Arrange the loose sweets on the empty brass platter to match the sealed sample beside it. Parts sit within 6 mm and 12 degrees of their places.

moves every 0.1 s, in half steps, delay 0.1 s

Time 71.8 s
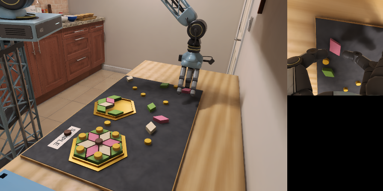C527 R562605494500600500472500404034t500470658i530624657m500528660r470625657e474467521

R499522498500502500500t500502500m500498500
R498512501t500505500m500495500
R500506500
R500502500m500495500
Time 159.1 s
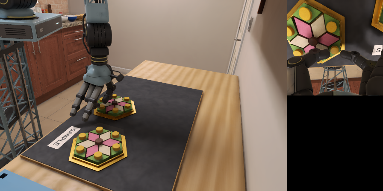C527 R462604436500600500451500413024t500475658i530623658m500523660r470621660e443427471

R492406486t500489500m500511500
R487402479t500488504m500512504
R487406475t500488509m500512509
R485418473t500488514m500510513
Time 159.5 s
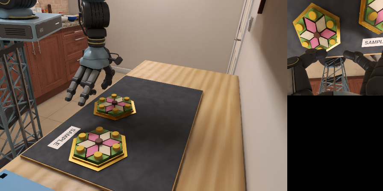C527 R461587433501600500451500413043t500466659i530625657m500533661r470624657e434416481

R488438477501500502500t500489514m500507512
R490460483t500489510m500508508
R495480489t500489505m500512505
Rt500489502m500514503
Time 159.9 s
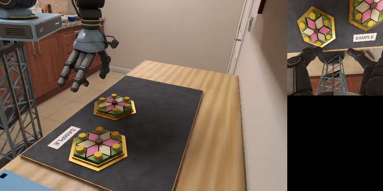C527 R458573429500600500451501413070t500452674i530625657m500545675r470624657e426408485

Rt500489500m500514501
Rt500488499m500512500
Rt500487500m500512500
Rt500487500m500512500
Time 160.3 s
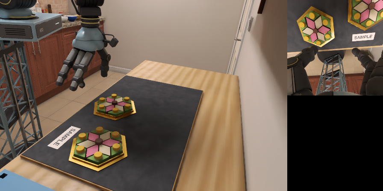C527 R458572428500600500451500413099t500438676i530625657m500560678r470624657e425408485

Rt500487500m500512500
Rt500489500m500512500
Rt500487500m500512500
Rt500487500m500511500
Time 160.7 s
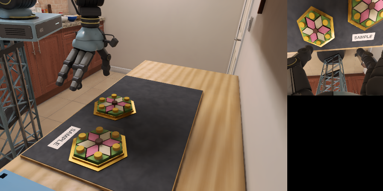C527 R458572428500600500451500413127t500424676i530625657m500575678r470624657e426408485

Rt500486500m500511500
Rt500493501m500508500
hold
Rt500498499
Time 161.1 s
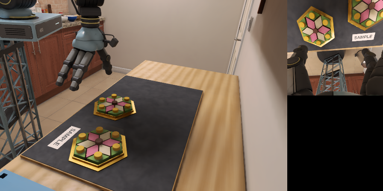C527 R458572428500600500451500413152t500409676i530625657m500590678r470624657e426408485

Rt500498499
hold
hold
hold
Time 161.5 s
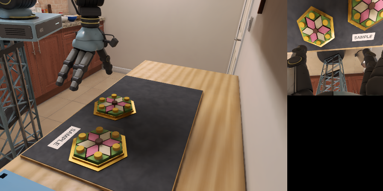C527 R458572428500600500451500413152t500408676i530625657m500591678r470624657e426408485

hold
hold
hold
hold
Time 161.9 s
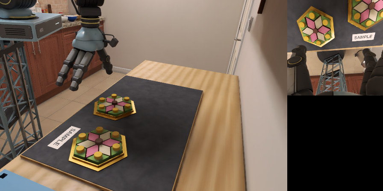C527 R458572428500600500451500413152t500407676i530625657m500591678r470624657e426408485

hold
hold
hold
hold
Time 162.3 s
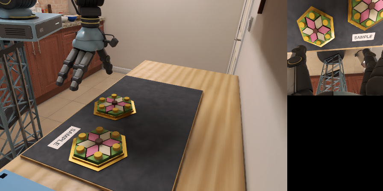C527 R458572428500600500451500413152t500407676i530625657m500591678r470624657e426408485

done
